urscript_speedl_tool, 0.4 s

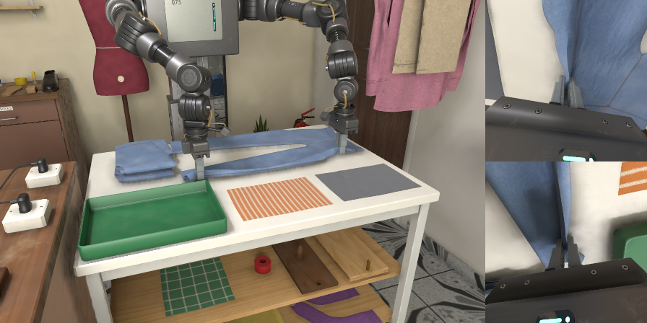R -141 475 983, 0 100 0, 31 0 -95, 8. L 327 476 1158, 0 100 0, -30 0 96, 8. Base. Camera 1313, -1 41 91, 100 2 0

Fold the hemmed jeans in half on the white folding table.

speedl(in_tool([0.001, -0.015, -0.072, 0.00, 0.00, 0.00]), a=5) # right
rq_move(236) # right
speedl(in_tool([0.001, 0.014, -0.064, 0.00, 0.00, 0.00]), a=5) # left
rq_move(245) # left
set_base([0.000, 0.000, 0.000])
